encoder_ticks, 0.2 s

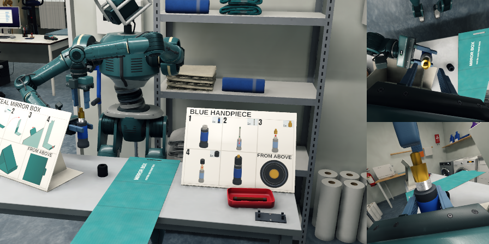R joints 32 58 -68 109 14 21 -144, 432 -83 147, 43 90 0, 90 -43 0, 42. L joints 109 -4 -102 77 -68 82 53, 427 -97 249, -1 0 -100, 40 92 0, 51. Torso joints 468. Base. Camera 2029 548 745, -94 -13 -32, -14 99 1
2417,2707,1272,3293,2211,2292,415,42,3291,2005,885,2921,1278,2983,2654,51,468,0,0,2048

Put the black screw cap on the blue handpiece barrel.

2418,2707,1272,3295,2211,2290,416,32,3300,2042,877,2893,1289,3000,2689,56,468,0,0,2048
